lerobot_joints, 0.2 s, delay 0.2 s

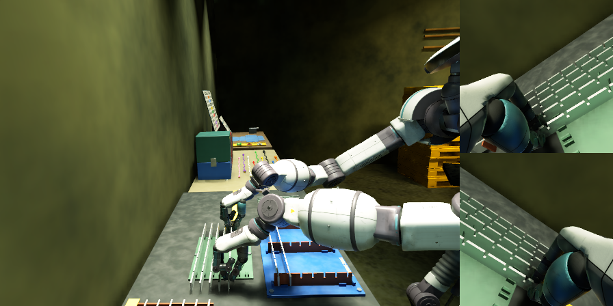R joints 74 17 -49 79 18 -72 44, 914 -30 26, 11 -1 -99, 99 0 11, 0, tips 21 48 153, 25 66 155, 9 54 90. L joints 89 46 -75 81 44 -51 46, 915 294 26, 11 1 -99, -99 0 -11, 0, tips 22 -48 153, 25 -66 154, 9 -54 91. Torso joints 479. Base. Camera 869 1078 558, 3 -98 -20, -100 -3 -4
{"right_j1.pos": 74.2, "right_j2.pos": 17.0, "right_j3.pos": -49.4, "right_j4.pos": 78.9, "right_j5.pos": 17.6, "right_j6.pos": -72.0, "right_j7.pos": 43.5, "right_grip.pos": 0, "right_thumb_x.pos": 21.4, "right_thumb_y.pos": 47.9, "right_thumb_z.pos": 152.8, "right_index_x.pos": 24.9, "right_index_y.pos": 65.6, "right_index_z.pos": 154.8, "right_middle_x.pos": 8.9, "right_middle_y.pos": 54.1, "right_middle_z.pos": 90.4, "left_j1.pos": 88.9, "left_j2.pos": 45.6, "left_j3.pos": -75.2, "left_j4.pos": 81.0, "left_j5.pos": 43.8, "left_j6.pos": -50.8, "left_j7.pos": 46.0, "left_grip.pos": 0, "left_thumb_x.pos": 21.7, "left_thumb_y.pos": -47.9, "left_thumb_z.pos": 152.7, "left_index_x.pos": 24.9, "left_index_y.pos": -66.4, "left_index_z.pos": 154.2, "left_middle_x.pos": 8.9, "left_middle_y.pos": -54.2, "left_middle_z.pos": 90.9, "t1.pos": 478.9, "forward.pos": 0.0, "left.pos": 0.0, "turn_left.pos": 0.0}

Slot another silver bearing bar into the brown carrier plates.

{"right_j1.pos": 75.7, "right_j2.pos": 17.5, "right_j3.pos": -48.3, "right_j4.pos": 82.2, "right_j5.pos": 19.0, "right_j6.pos": -76.1, "right_j7.pos": 43.0, "right_grip.pos": 0, "right_thumb_x.pos": 26.3, "right_thumb_y.pos": 83.3, "right_thumb_z.pos": 135.3, "right_index_x.pos": 31.8, "right_index_y.pos": 30.2, "right_index_z.pos": 135.2, "right_middle_x.pos": 9.0, "right_middle_y.pos": 54.1, "right_middle_z.pos": 84.0, "left_j1.pos": 91.4, "left_j2.pos": 47.3, "left_j3.pos": -75.0, "left_j4.pos": 84.3, "left_j5.pos": 45.7, "left_j6.pos": -53.9, "left_j7.pos": 45.8, "left_grip.pos": 0, "left_thumb_x.pos": 26.7, "left_thumb_y.pos": -83.7, "left_thumb_z.pos": 135.1, "left_index_x.pos": 32.1, "left_index_y.pos": -33.0, "left_index_z.pos": 135.9, "left_middle_x.pos": 8.9, "left_middle_y.pos": -53.6, "left_middle_z.pos": 85.4, "t1.pos": 479.2, "forward.pos": 0.0, "left.pos": 0.1, "turn_left.pos": 0.0}
